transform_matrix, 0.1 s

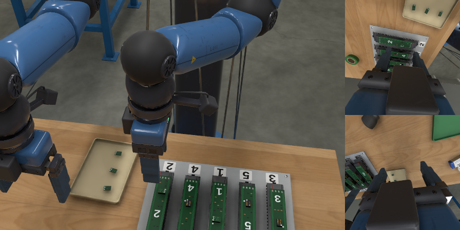R 613 -177 991, 0 0 -100, 0 -100 0, 94. L 517 8 990, 0 0 -100, -100 -5 0, 60. Camera 931 129 1519, -70 -15 -70, -20 98 -1
right matrix: 1.000 -0.001 -0.001 0.613 -0.001 -1.000 0.000 -0.177 -0.001 0.000 -1.000 0.991; gripper: 0.094
left matrix: 0.054 -0.999 -0.002 0.517 -0.999 -0.054 0.005 0.008 -0.005 0.002 -1.000 0.990; gripper: 0.060

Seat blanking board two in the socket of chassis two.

done
